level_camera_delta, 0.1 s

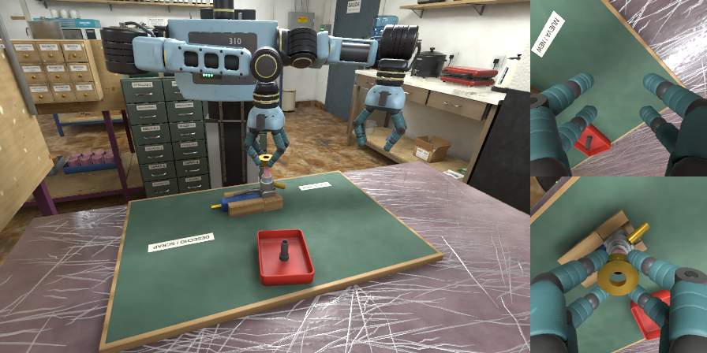R 7 282 631, 2 100 2, 96 -1 -29, 15, tips 19 -16 130, 19 15 130, -19 15 130, -19 -15 129. L 275 237 639, -4 100 -8, 88 0 -48, 45, tips 19 30 131, 19 -31 131, -19 -30 131, -19 30 131. Base. Camera 435, 1 47 88, 100 -1 0

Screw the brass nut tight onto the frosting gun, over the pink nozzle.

R501511500500500499485t498519492i504462473m505467481r504538471 L500500500500500500501t500500500i500500500m500500500r500500500 B500500500
